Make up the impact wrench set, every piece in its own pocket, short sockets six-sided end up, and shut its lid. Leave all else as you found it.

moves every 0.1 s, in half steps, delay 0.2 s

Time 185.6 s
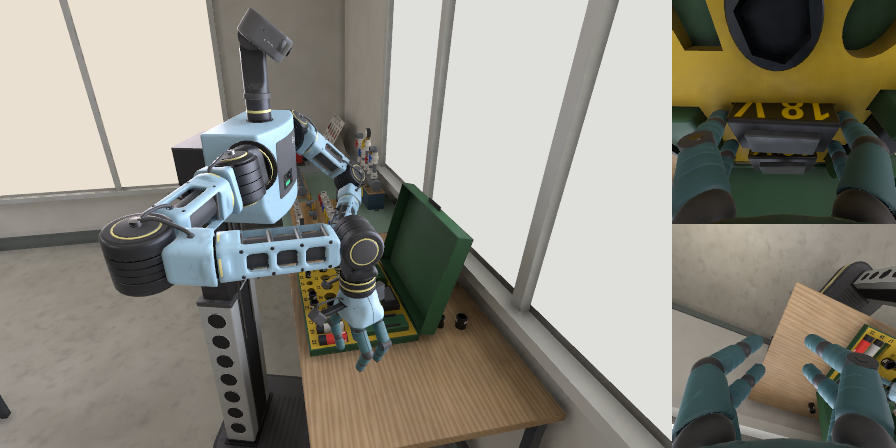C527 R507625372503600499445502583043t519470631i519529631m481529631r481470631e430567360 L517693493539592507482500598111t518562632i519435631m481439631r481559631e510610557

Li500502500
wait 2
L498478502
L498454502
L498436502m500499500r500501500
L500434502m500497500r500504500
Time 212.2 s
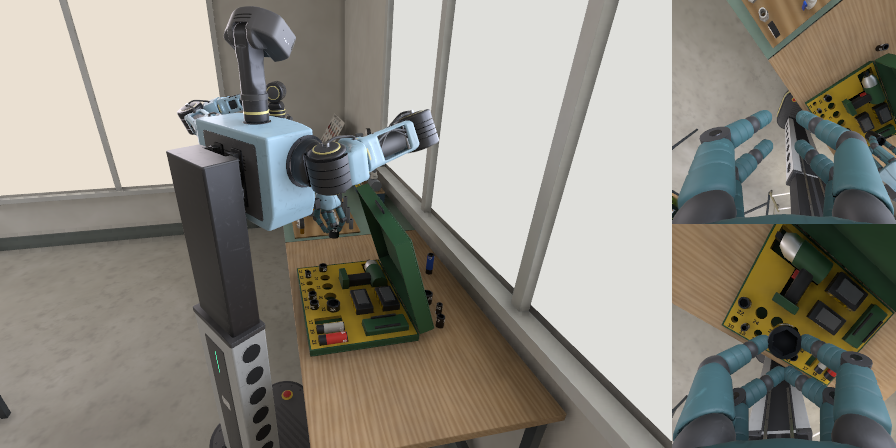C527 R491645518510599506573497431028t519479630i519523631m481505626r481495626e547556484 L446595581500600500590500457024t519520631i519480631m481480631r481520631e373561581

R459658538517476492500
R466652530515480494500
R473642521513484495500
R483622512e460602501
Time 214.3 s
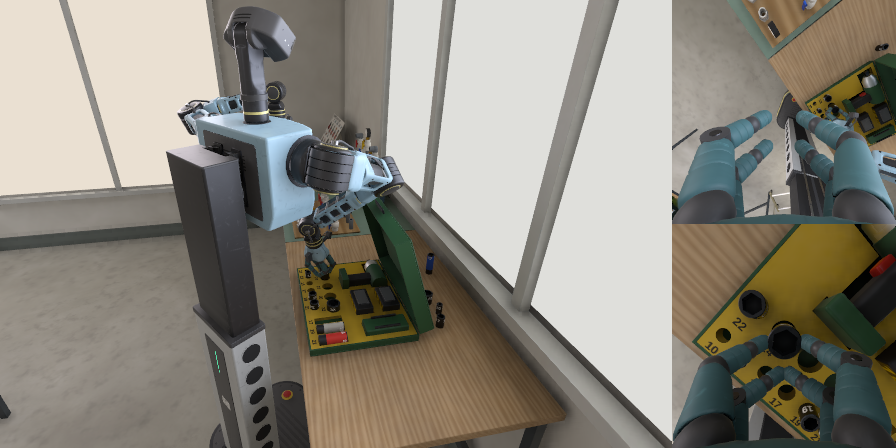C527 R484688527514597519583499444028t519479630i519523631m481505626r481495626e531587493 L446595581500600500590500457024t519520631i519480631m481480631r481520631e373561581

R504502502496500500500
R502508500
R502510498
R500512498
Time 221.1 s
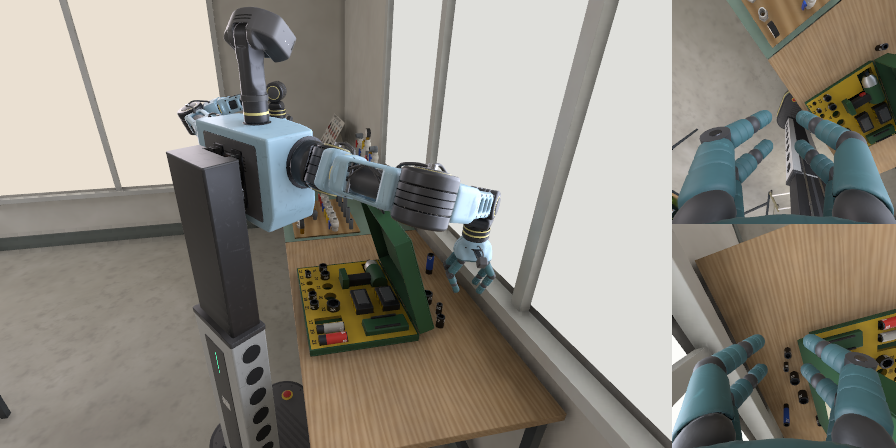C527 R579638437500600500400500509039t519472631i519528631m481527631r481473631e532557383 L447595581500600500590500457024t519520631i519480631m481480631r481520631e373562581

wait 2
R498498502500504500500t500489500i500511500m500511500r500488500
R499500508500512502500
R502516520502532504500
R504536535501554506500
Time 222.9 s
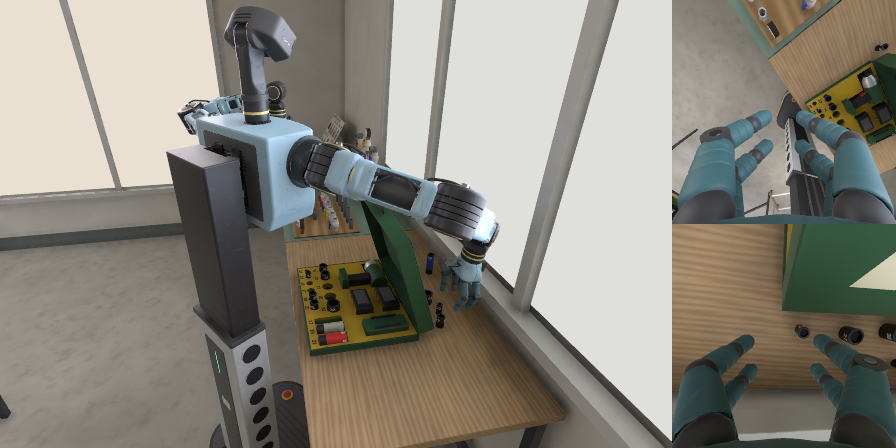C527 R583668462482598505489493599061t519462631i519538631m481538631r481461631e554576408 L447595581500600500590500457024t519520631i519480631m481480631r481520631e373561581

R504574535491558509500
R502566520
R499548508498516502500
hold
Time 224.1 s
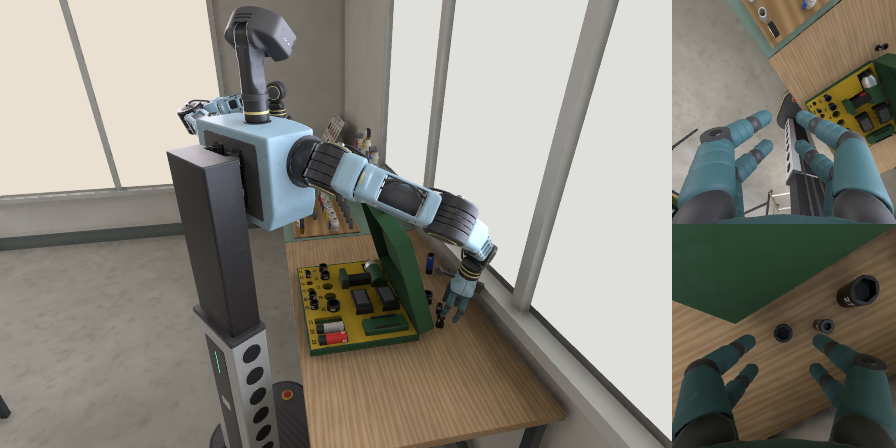C527 R584685470477597508534500594051t519467631i519534631m481533631r481466631e557585420 L447595581500600500590500457024t519520631i519480631m481480631r481520631e373561581

R490550497t500512500i500488500m500488500r500513500
R492546499t500512500i500488500m500487500r500513500
R494538499t500502499i500498499m500497499r500503499
Rt500506498i500492498m500491497r500509497
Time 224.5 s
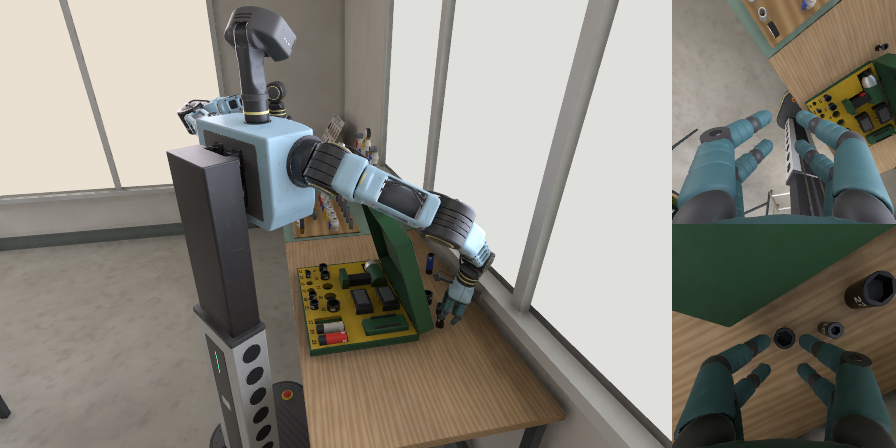C527 R583692470477597508534500594021t519482631i519520631m481519631r481481631e556589423 L447595581500600500590500457024t519520631i519480631m481480631r481520631e373561581

Rt500503499i500497499m500497499r500504499
R498506500t500509498i500488497m500490497r500510497
Ri500487496m500492497r500509497
Rt500510497i500485496m500492497r500508497
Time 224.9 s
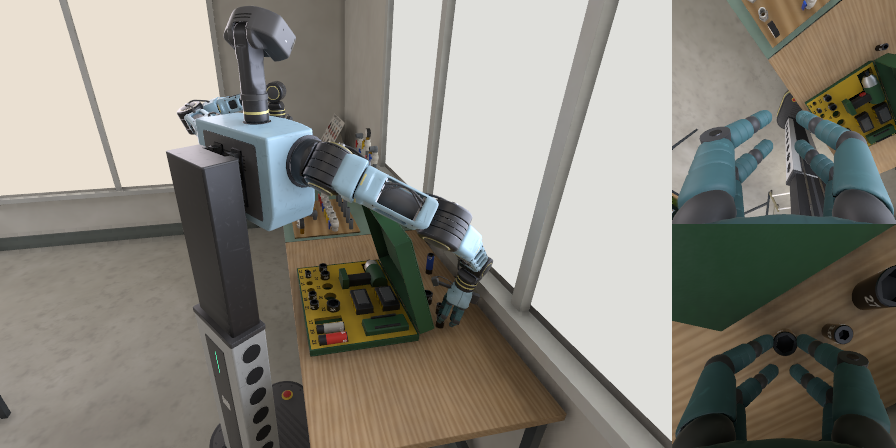C527 R583695470477597508533500594021t519483631i519520631m481513630r481488630e556591425 L447595581500600500590500457024t519520631i519480631m481480631r481520631e373561581

Ri500484495m500494498r500506498
Rt500511496i500483494m500495498r500505498
Rt500512496i500482494m500494498r500506498
Rt500513496i500481493m500493497r500507497
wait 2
R502476498
R502446498
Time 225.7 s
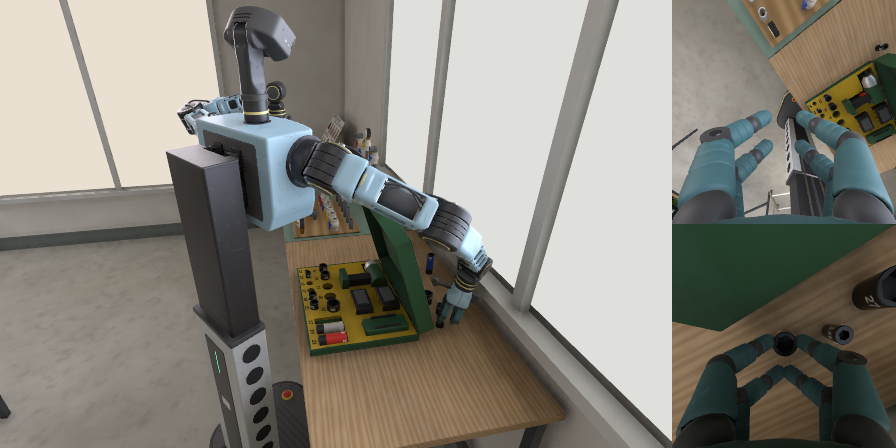C527 R583695470477597508533500594020t519483631i519519631m481506627r481494628e556591425 L447595581500600500590500457024t519520631i519480631m481480631r481520631e373561581

R504402498500496498500t500511496i500483494m500495498r500505498
R504368498500492498500t500507497i500488496m500501500r500499500
R498344502500484496500t500509497i500486495m500499499r500501499
R491334507500476496500t500510496i500484494m500496498r500503498
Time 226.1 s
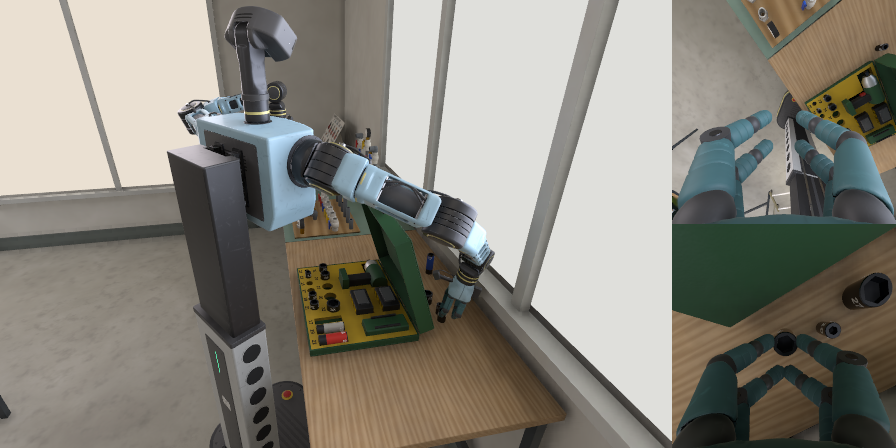C527 R584684471478597508532500595020t519483631i519520631m481507628r481494628e557584419 L447595581500600500590500457024t519520631i519480631m481480631r481520631e373561581

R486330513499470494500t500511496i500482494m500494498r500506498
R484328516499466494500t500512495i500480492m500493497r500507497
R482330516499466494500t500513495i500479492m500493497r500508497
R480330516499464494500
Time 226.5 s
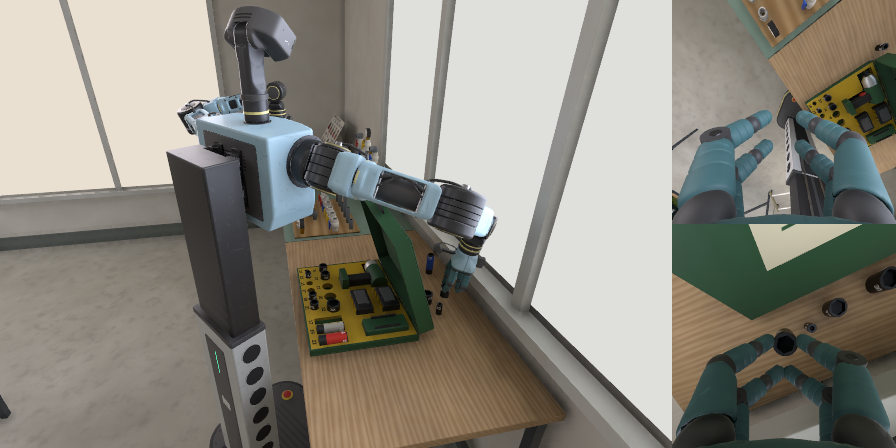C527 R583659472481598505519499598020t519484631i519520631m481506628r481494628e556574410 L447595581500600500590500457024t519520631i519480631m481480631r481520631e373561581

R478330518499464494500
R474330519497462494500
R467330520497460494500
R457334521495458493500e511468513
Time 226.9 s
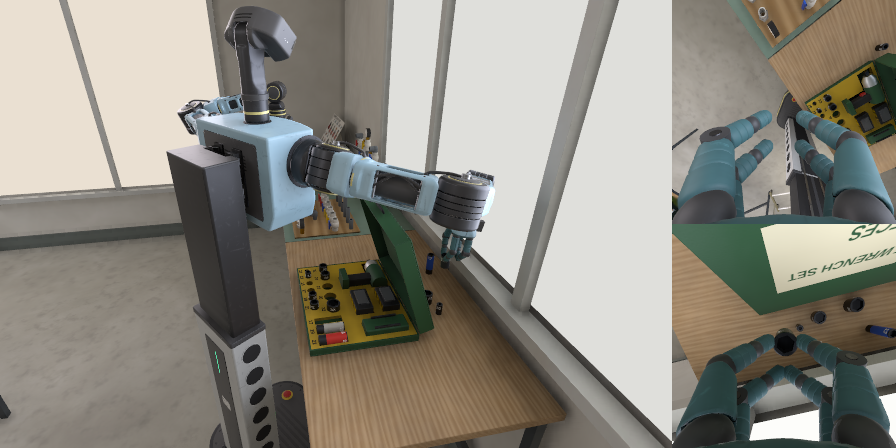C527 R580634475484599502501499600019t519484631i519519631m481506628r481494628e554568406 L447595581500600500590500457024t519520631i519480631m481480631r481520631e373561581

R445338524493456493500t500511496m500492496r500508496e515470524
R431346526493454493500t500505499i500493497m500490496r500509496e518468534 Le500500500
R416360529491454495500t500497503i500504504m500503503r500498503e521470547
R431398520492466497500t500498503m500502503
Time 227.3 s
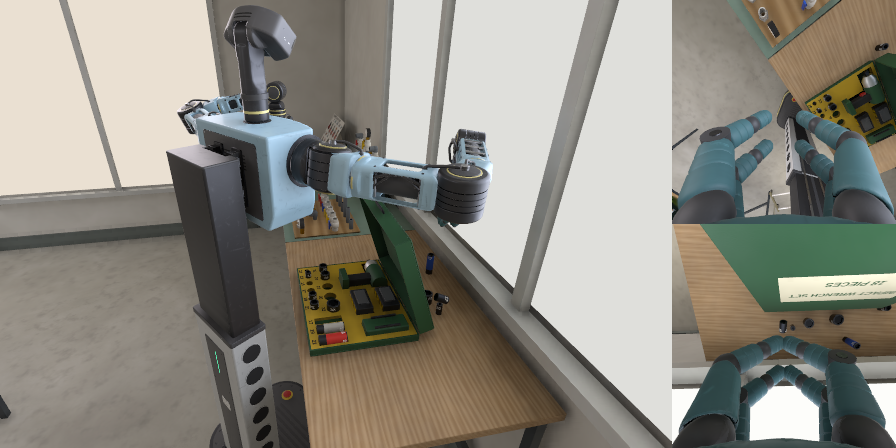C527 R573609479489599496479501598000t519494628i519505627m481506628r481494628e556564408 L447595581500600500590500457024t519520631i519480631m481480631r481520631e373561581

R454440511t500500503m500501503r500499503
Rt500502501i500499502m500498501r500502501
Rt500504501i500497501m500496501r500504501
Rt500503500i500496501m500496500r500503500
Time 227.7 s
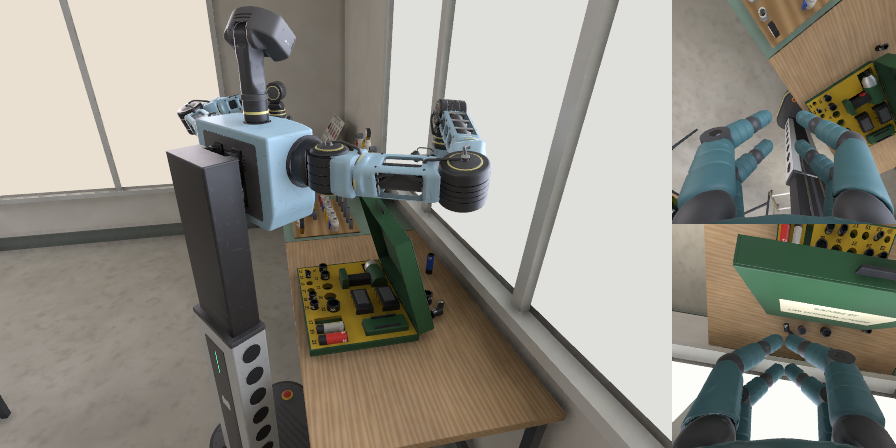C527 R565597481492599492465505594000t519493631i519509631m481508631r481493631e558561412 L446595581500600500590500457024t519520631i519480631m481480631r481520631e373561581

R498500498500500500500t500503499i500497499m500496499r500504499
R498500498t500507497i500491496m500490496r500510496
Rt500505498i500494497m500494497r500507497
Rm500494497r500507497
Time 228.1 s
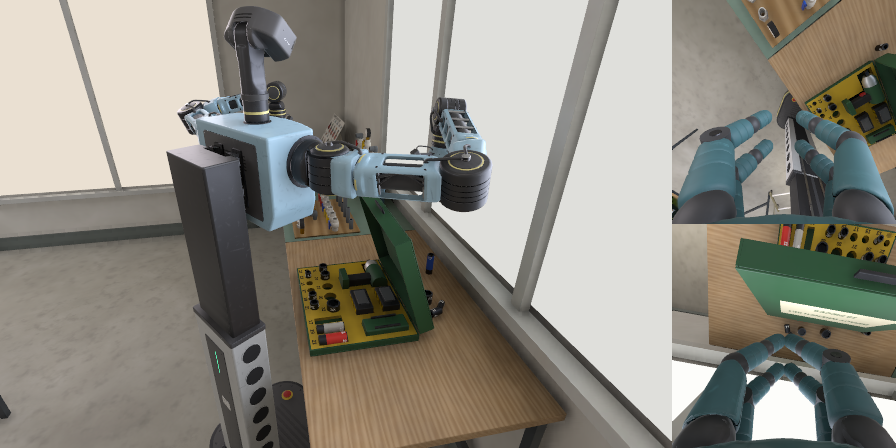C527 R564597481491599491465505593000t519495631i519507631m481506632r481494632e558561413 L447595581500600500590500457024t519520631i519480631m481480631r481520631e373561581

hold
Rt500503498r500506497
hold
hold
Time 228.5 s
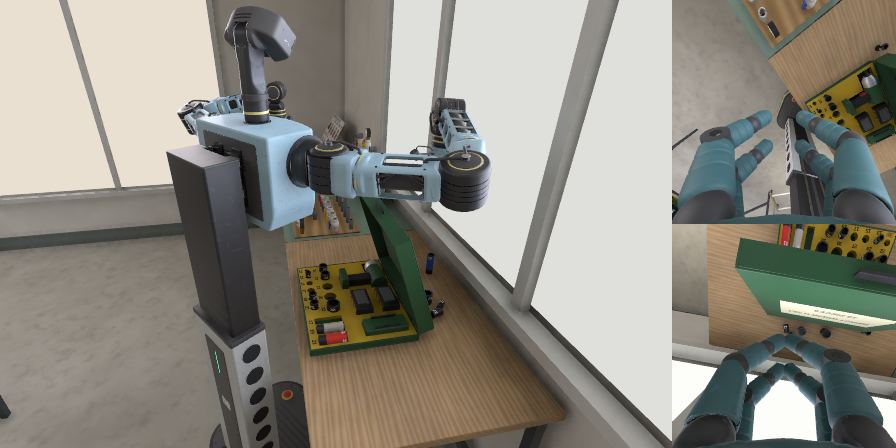C527 R564597481491599491465505593000t519495631i519507631m481506631r481494632e558561412 L447595581500600500590500457024t519520631i519480631m481480631r481520631e373561581

R498486498t500500499i500499498m500498498r500502498
R498464498t500487501i500511500m500511500r500489500
R498454500500498500500t500476501i500523500m500524500r500476500
R500458504498494500500t500476500i500525500m500526500r500474500
R502490516492484503500t500483499i500518500
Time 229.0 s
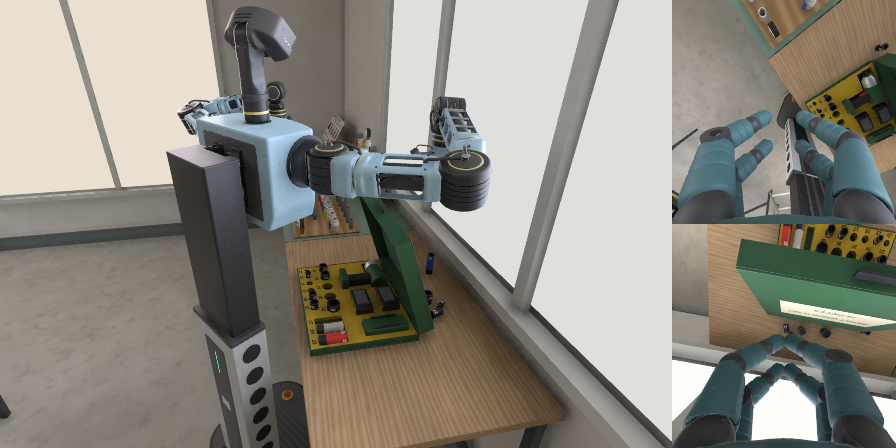C527 R565594481491599491465505593008t519488631i519512631m481511631r481490631e558560413 L447595581500600500590500457024t519520631i519480631m481480631r481520631e373561581

R506532533483468506500e519496559
R512576550475454511500m500503500e524494585
R517608564472442515500t499500500i500501500r500499500e523488599
R520628569474442515500t500501500e520498609
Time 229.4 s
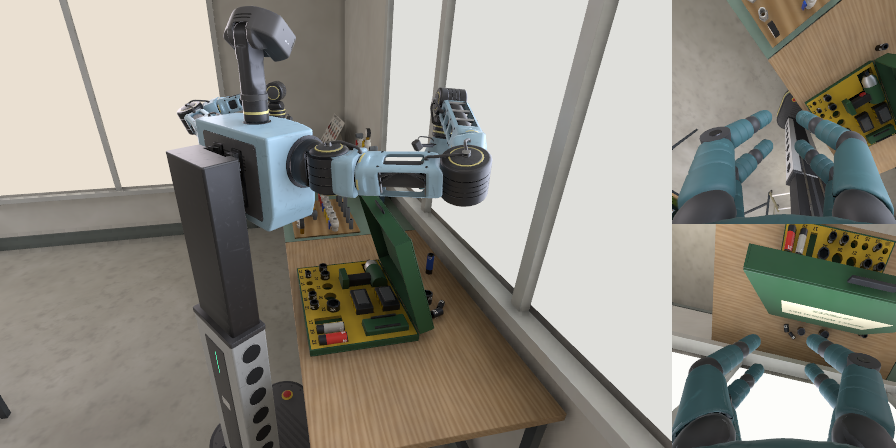C527 R565593484490599486456509589050t519467631i519533631m481533631r481467631e560559420 L447595581500600500590500457024t519520631i519480631m481480631r481520631e373561581

R522640571482444516500e514514608
R525644567496456514500
R527646563511466513500
R528648556521478508500
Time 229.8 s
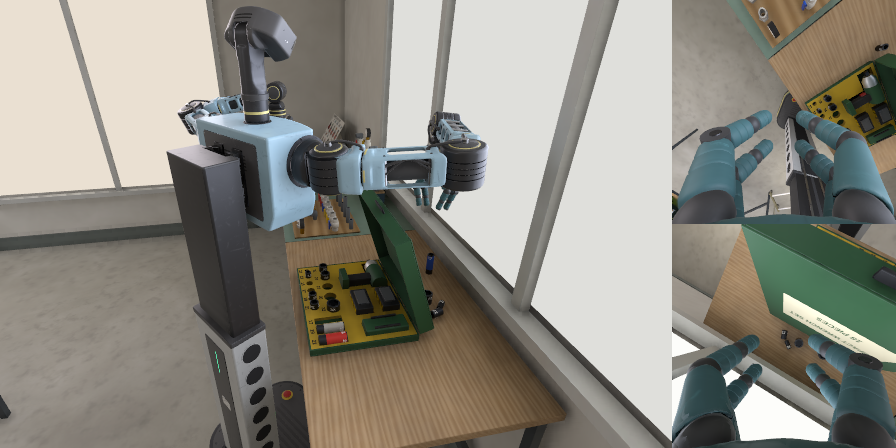C527 R568612494488594469431514571050t519467631i519533631m481533631r481467631e563560437 L447595581500600500590500457024t519520631i519480631m481480631r481520631e373561581

R531652546528486503500
R530656534531494495500
R530658522531498491500
R527660511528502487500
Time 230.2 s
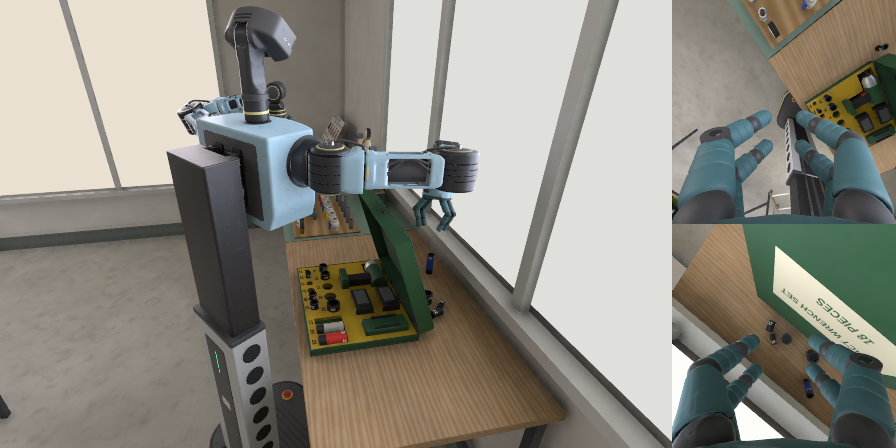C527 R573634503486596476422504563050t519467631i519533631m481533631r481467631e563569443 L447595581500600500590500457024t519520631i519480631m481480631r481520631e373561580

R524662503524502487500
R516662498517502488500
R510660497
R504644496
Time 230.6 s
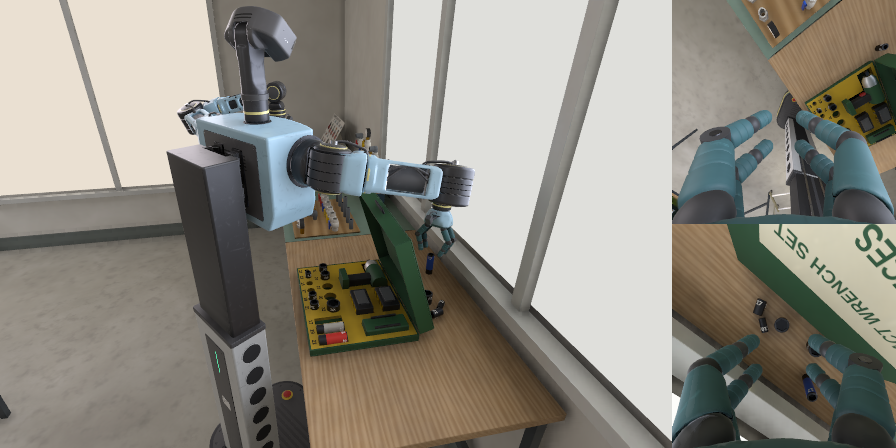C527 R577659506491599488422500563050t519467631i519533631m481533631r481467631e561578444 L447595581500600500590500457024t519520631i519480631m481480631r481520631e373561580

R500620498
R498584496
hold
hold
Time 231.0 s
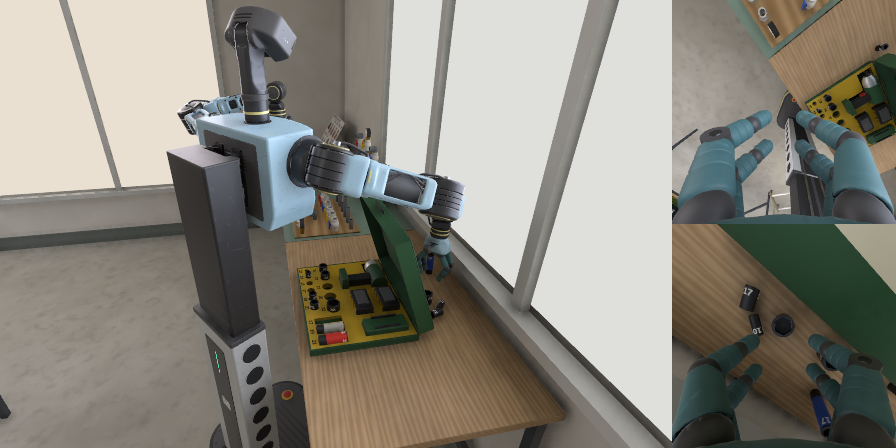C527 R578680506492599491423500563050t519467631i519533631m481533631r481467631e558588449 L447595581500600500590500457024t519520631i519480631m481480631r481520631e373561580

hold
R500502498
hold
hold
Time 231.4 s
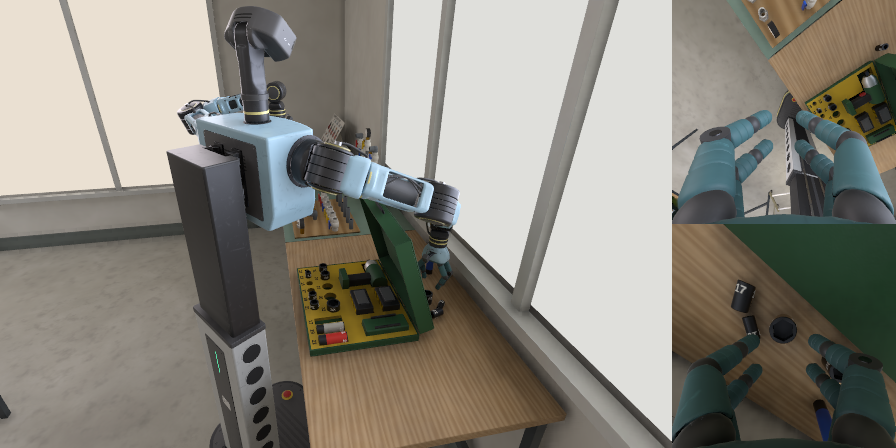C527 R578684506493599492423500563050t519467631i519533631m481533631r481467631e557589450 L447595581500600500590500457024t519520631i519480631m481480631r481520631e373561580

R498500498
R496502496
R497508494
R497518494
R497528494
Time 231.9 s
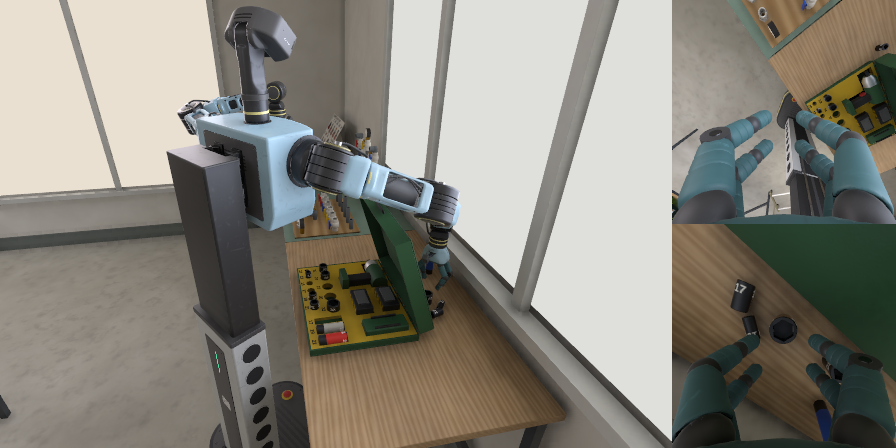C527 R578685506493599492423500563050t519467631i519533631m481533631r481467631e557589450 L447595581500600500590500457024t519520631i519480631m481480631r481520631e373561580

R496538496
R496542496
R496542496
R498534496
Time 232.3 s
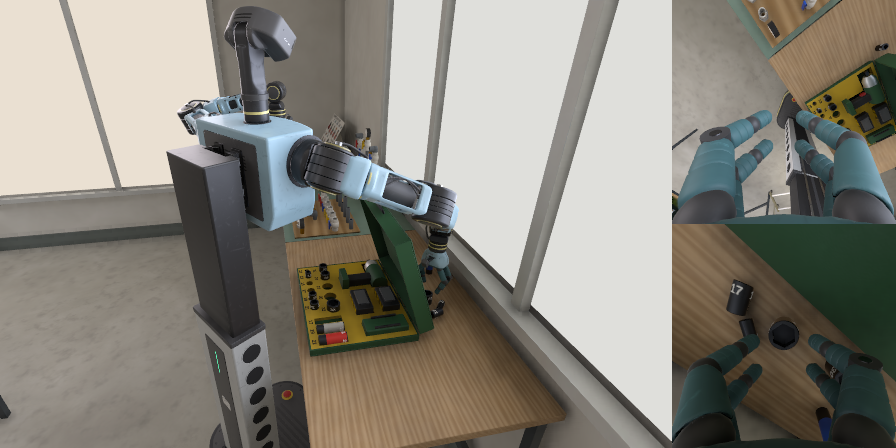C527 R578690505493599492423500563050t519467631i519533631m481533631r481467631e556592452 L447595581500600500590500457024t519520631i519480631m481480631r481520631e373561580

R498524496
hold
hold
hold
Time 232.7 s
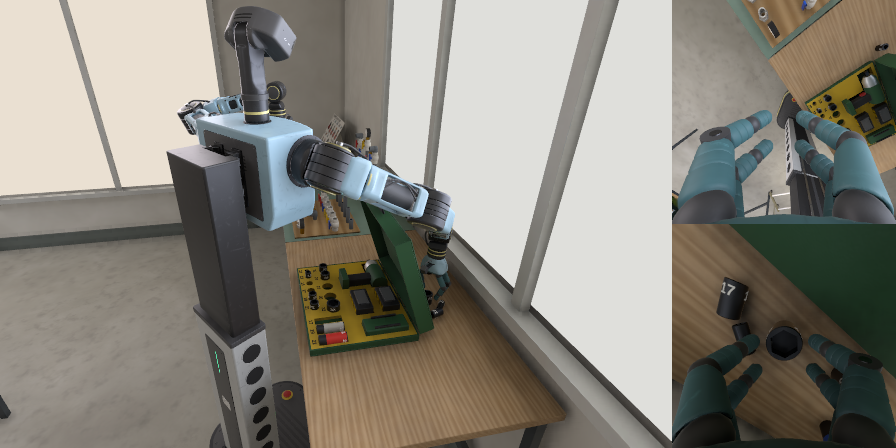C527 R578695505493599492423500563050t519467631i519533631m481533631r481467631e554595453 L447595581500600500590500457024t519520631i519480631m481480631r481520631e373561580

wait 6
Rt500512500i500488500m500488500r500512500
hold
Rt500511500i500488500m500488500r500512500
Rt500505499i500492498m500491498r500508498
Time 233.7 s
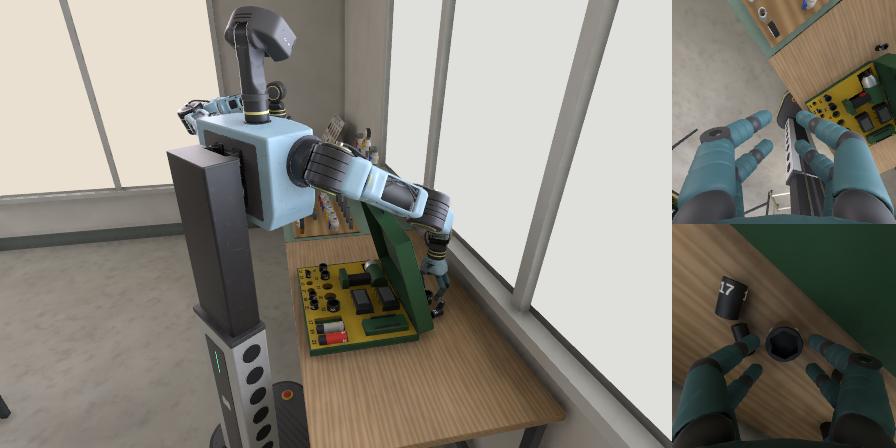C527 R578695505493599492423500563039t519473631i519528631m481528632r481472632e554595453 L447595581500600500590500457024t519520631i519480631m481480631r481520631e373561580

Rt500514495i500477492m500480492r500520492
Rt500522490i500466483m500471484r500529484
Rt500520491i500468485m500478488r500522488
Rt500522492i500467486m500487494r500513494
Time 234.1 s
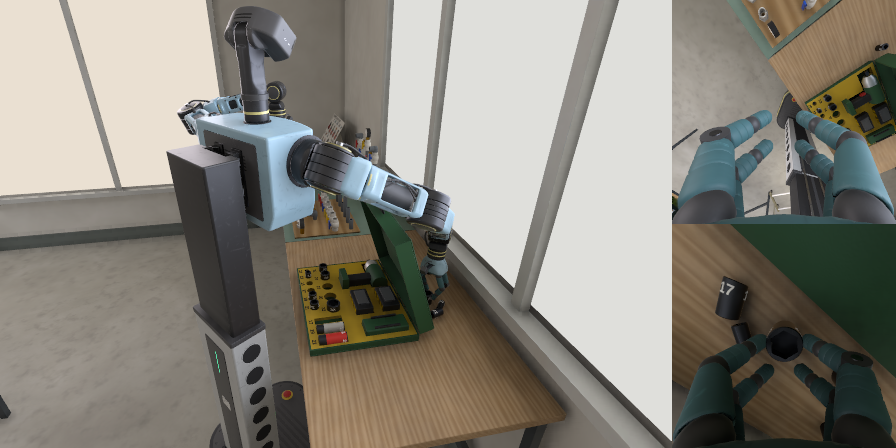C527 R578695505493599492423500563032t519477631i519525631m481511628r481488628e554595453 L447595581500600500590500457024t519520631i519480631m481480631r481520631e373561580

Rt500521493i500468487m500490496r500510496
hold
Rt500520493i500469487
R500498498500502500500t500519494i500470488m500492496r500509496
Rt500518495i500472489m500493497r500507497
Rt500517495i500473490m500494497r500506497
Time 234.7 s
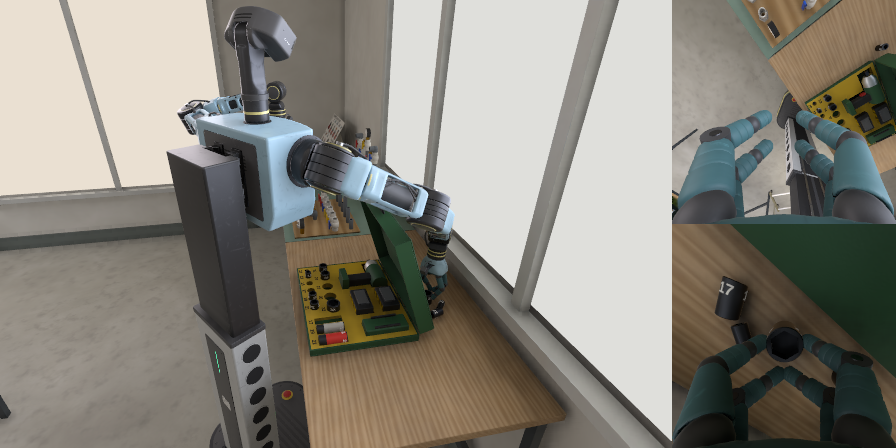C527 R578695505493599492423500563031t519477630i519525631m481506626r481494626e554595453 L447595581500600500590500457024t519520631i519480631m481480631r481520631e373561580

R500484498t500524491i500464483m500485492r500515492
R500460500t500526489i500460480m500482489r500518489
R500420502500494500500t500527488i500460479m500482488r500519488
R498380504498486498500
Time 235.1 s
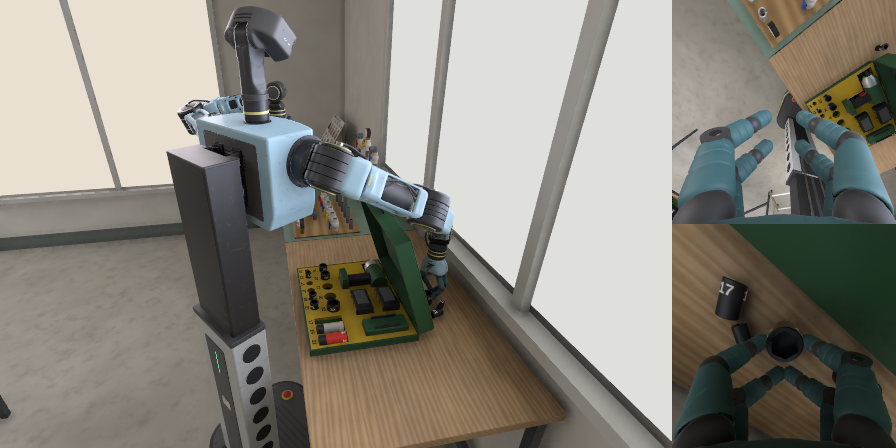C527 R578694505493599492423500564031t519477631i519525631m481505626r481495626e555594453 L447595581500600500590500457024t519520631i519480631m481480631r481520631e373561580

R493348505494474497500
R487332505491460495500t499526489
R481324506486448496500
R477324507482440496500
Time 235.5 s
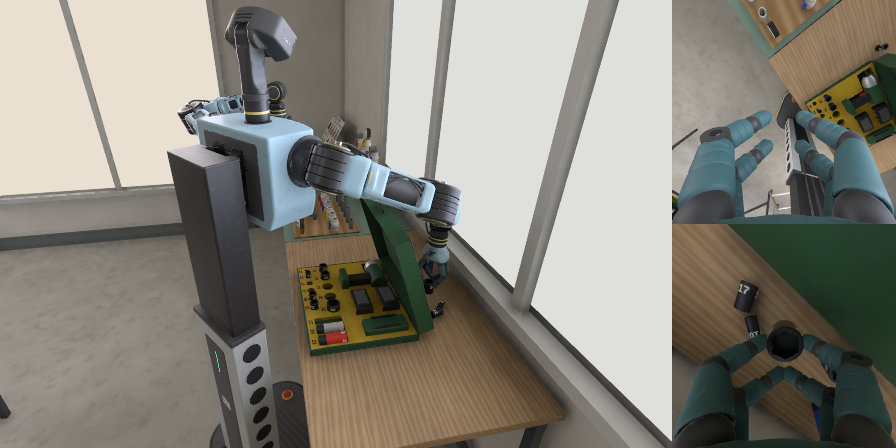C527 R578677506495599491418502558031t519478631i519525631m481505625r481495626e560584446 L447595581500600500590500457024t519520631i519480631m481480631r481520631e373561580

R475324507480434498500
R473324507476432499500
R473324507476432499500e506426519
R471322509474432501500e503424530 Le502500502
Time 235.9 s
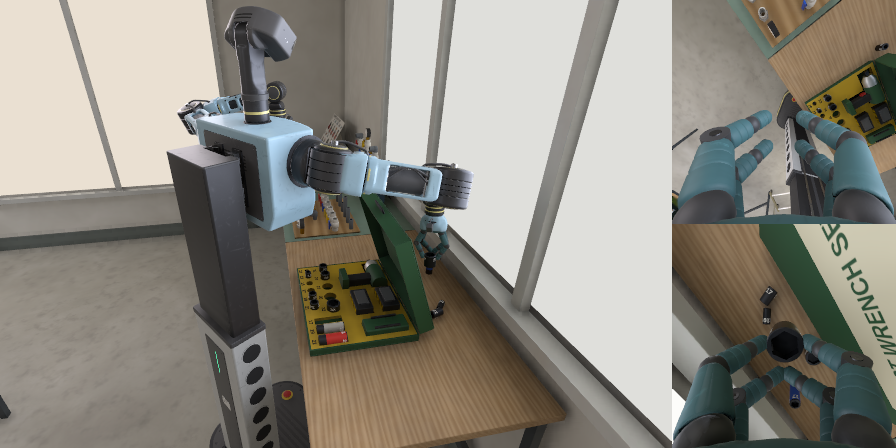C527 R575651507502598483405508530031t518478631i519525631m481505625r481495626e562573444 L447595581500600500590500457024t519520631i519480631m481480631r481520631e373561580

R467324508473432503500e498422534
R459326509471432505500e493414543
R447330510471436507500e483388546
R432334510471440507500e470366551
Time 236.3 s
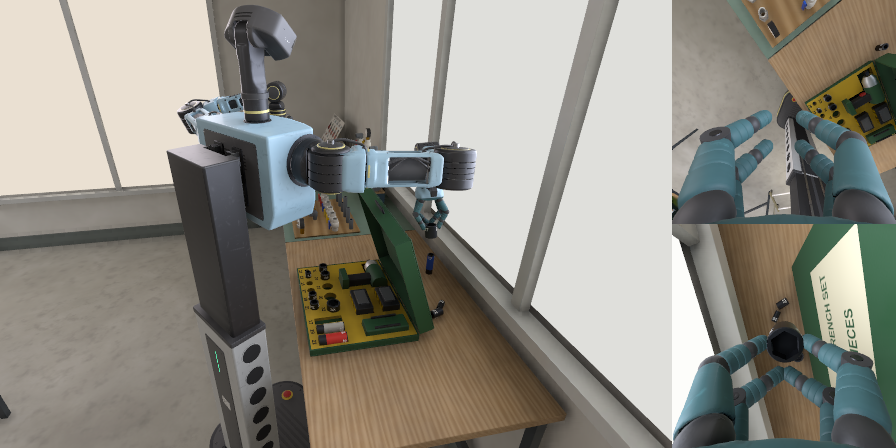C527 R571625508510596473401509494031t518478631i519525631m481505625r481495626e563561447 L447595581500600500590500457024t519520631i519480631m481480631r481520631e373562581

R414346510473446507500e456356551
R396358512477454507500e442354550
R376378512483466506500e430364546
R358404512489478505500e426380546
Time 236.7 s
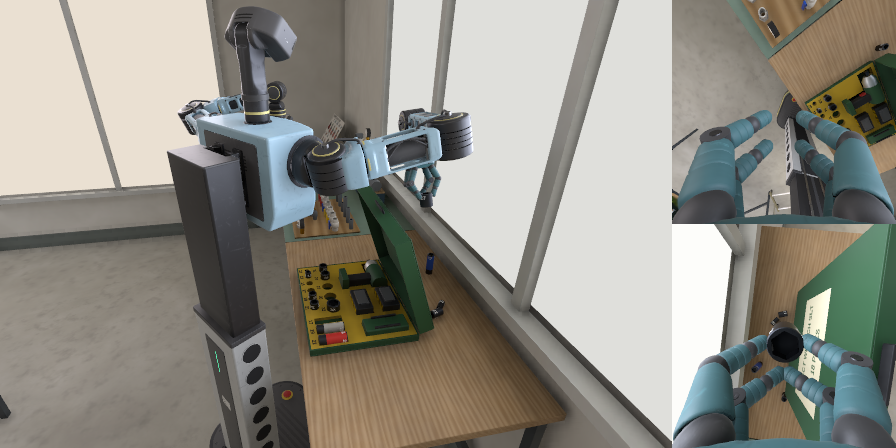C527 R561601510517592464407503463031t518478631i519525631m481505625r481495626e558541454 L447595581500600500590500457024t519520631i519480631m481480631r481520631e373561581

R344438510495488506500e427404544
R334470509499492506500e438434545
R334508509505488511500e452464549
R338540508506476517500e468490553
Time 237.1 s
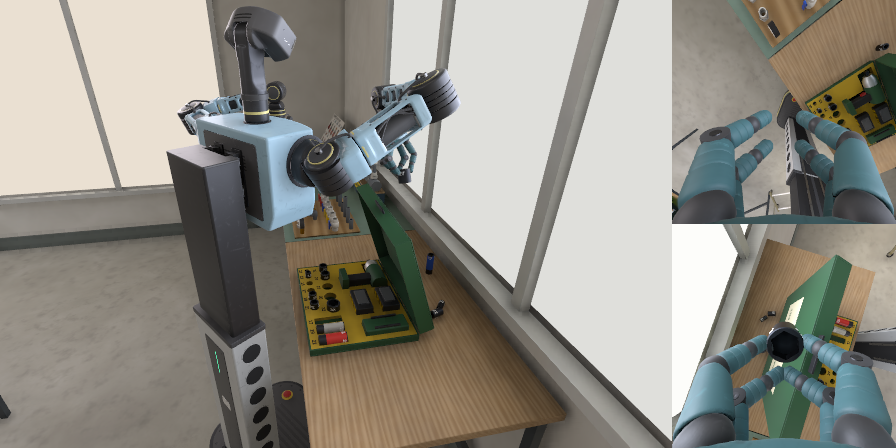C527 R540587513520590462413499451031t518478631i519525631m481505625r481495626e547525461 L446595581500600500590500457024t519520631i519480631m481480631r481520631e373561581

R352574505507460523500e482514554
R369602501509444529500e499542558
R387624499509430531500e510562557
R404640497511418531500
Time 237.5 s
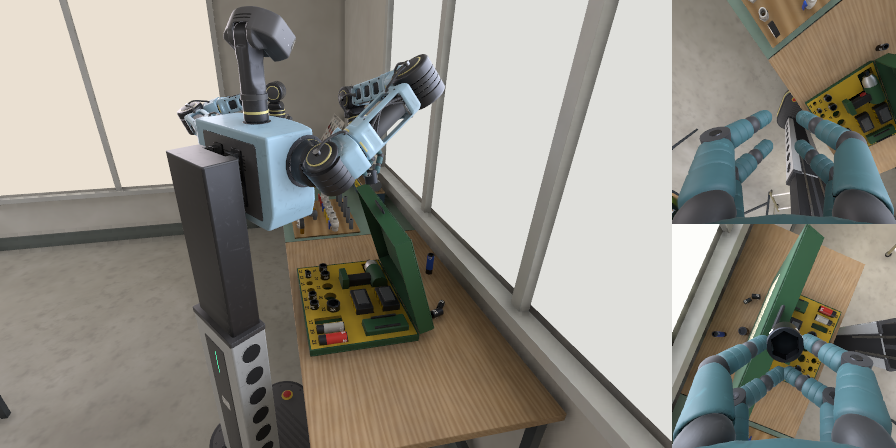C527 R516593515519593467420495440031t518478631i519525631m481505625r481495626e543525469 L446595581500600500590500457024t519520631i519480631m481480631r481520631e373561581

R418652497511412531500t501526489i499460479m500482489
R430658494511406529500i499460479
R440662493511402525500i499459479
R447664492512400521500i499459478
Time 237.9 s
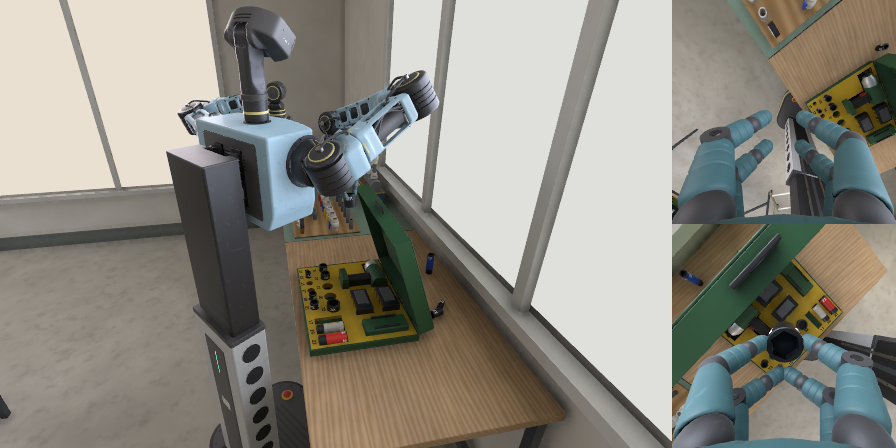C527 R502615515515596479453488413031t519478631i519525631m481505626r481495626e545536478 L447595581500600500590500457024t519520631i519480631m481480631r481520631e373562581

R451666492512400519500i499459478
R453666491512400515500i499459478e478586554
R455666491515400512500i499459478e466590554
R455666491515402510500i499459478e458590554
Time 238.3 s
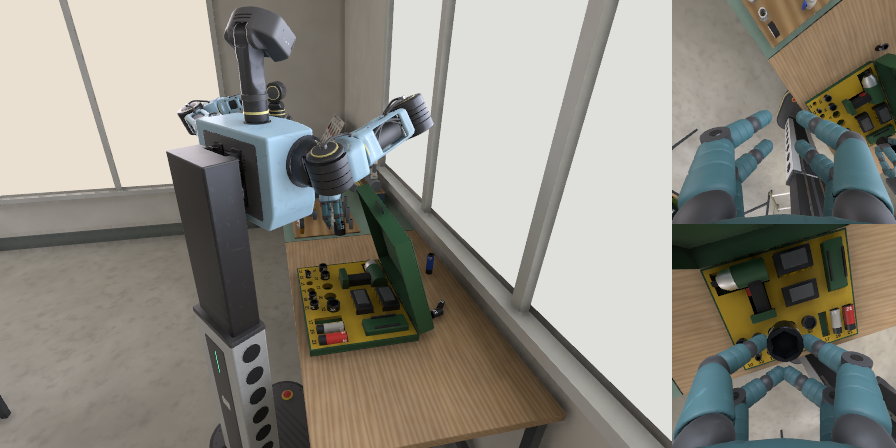C527 R494640515512599490503490401031t519478631i519525631m481505626r481495626e543550486 L446595581500600500590500457024t519520631i519480631m481480631r481520631e373561581

R459666491513412506500i499459478
R466664494512426503500i499459478e467624526
R477650493510448503500i499460478e482640500
R485626494508468501500i499460478e499642474
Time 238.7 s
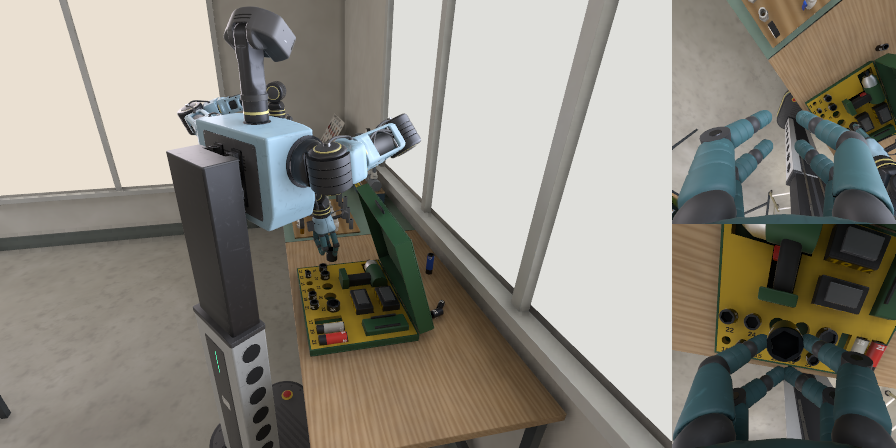C527 R488666515509600502550497413031t519478631i519525631m481505626r481495626e537565494 L446595581500600500590500457024t519520631i519480631m481480631r481520631e373562581

R493592493i499460478e504612468
R497554494i499460478e503572474
R499526494502498500500i499460478
Ri499460478
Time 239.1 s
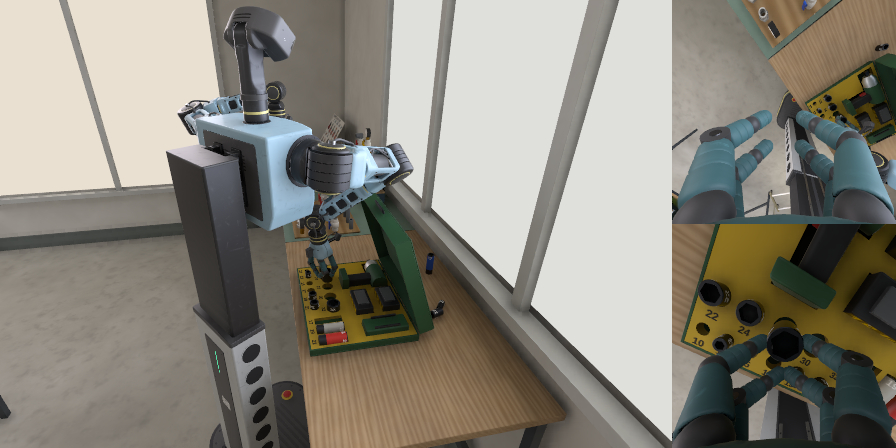C527 R486685515508599506565500424031t519478631i519525631m481505626r481495626e537583490 L447595581500600500590500457024t519520631i519480631m481480631r481520631e373562581

Ri499460478
Ri499460478
Ri499460478
hold
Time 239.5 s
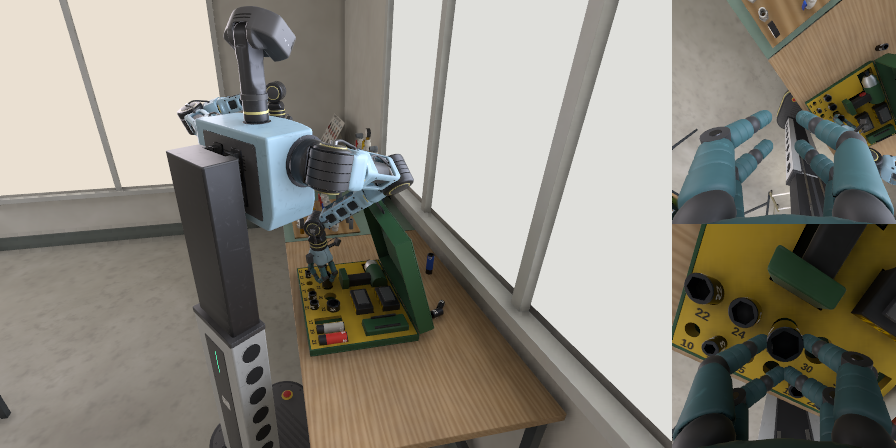C527 R486687515508599507565500424031t519478631i519525631m481505626r481495626e537585489 L446595581500600500590500457024t519520631i519480631m481480631r481520631e373561581

R500498498
R502502500496500502500
R502506502494500503500e503512492
R502508500494500503500e503520488
R502510500e504526484
